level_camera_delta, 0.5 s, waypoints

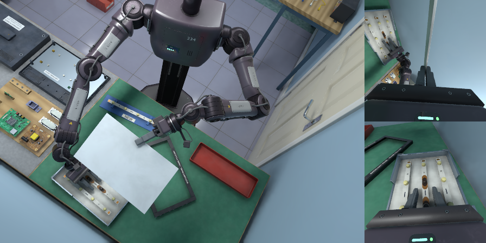R -174 1309 251, 64 61 -47, -60 0 -80, 36. L 7 945 331, -84 35 -42, -23 -92 -31, 3. Base. Camera 1331, 15 90 40, 99 -17 0

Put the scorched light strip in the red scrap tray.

R500505501500500500464 L501499500500501500497 B500500500
